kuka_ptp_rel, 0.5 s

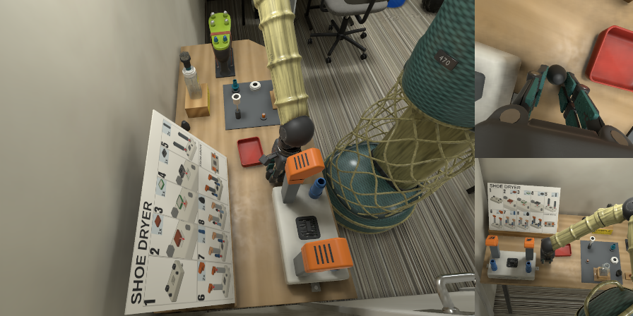R joints 110 16 46 110 -94 -50 104, 673 8 24, 16 -3 -99, -22 -98 0, 32. Torso joints 672. Base. Camera 878 317 754, -13 -49 -86, -93 36 -7

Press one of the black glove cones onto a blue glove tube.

PTP_REL {A1 4.16, A2 0.97, A3 1.20, A4 4.59, A5 0.88, A6 -1.61, A7 2.12}
GRIP(21.4)
